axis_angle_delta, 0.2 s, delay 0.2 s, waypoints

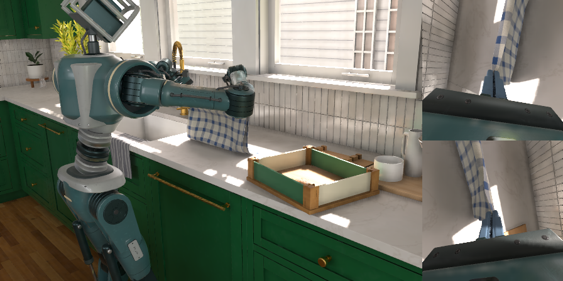R 551 -171 178, 47 33 -82, 87 -1 49, 2. L 557 157 178, 46 -34 -82, -87 2 -49, 2. Base. Camera -622 -1368 545, 62 74 -27, 76 -65 -4

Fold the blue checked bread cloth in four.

right position: -7.0 0.1 -5.9; rotation: -0.09 -0.88 -0.47 0.2; gripper: 0.0
left position: -7.0 0.2 -6.0; rotation: 0.71 -0.67 0.23 0.3; gripper: 0.0
base: 0.0 0.0 0.0
